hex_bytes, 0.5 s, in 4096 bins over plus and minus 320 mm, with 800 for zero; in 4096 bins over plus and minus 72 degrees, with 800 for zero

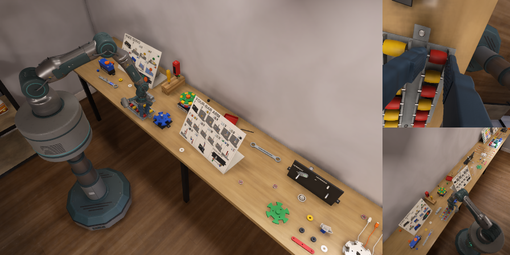R -367 1380 1281, -12 99 -12, -69 -17 -70, 31. Base. Camera 2235, -1 77 64, 100 1 0

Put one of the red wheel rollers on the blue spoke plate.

7FE7FF819800800800A80800800800
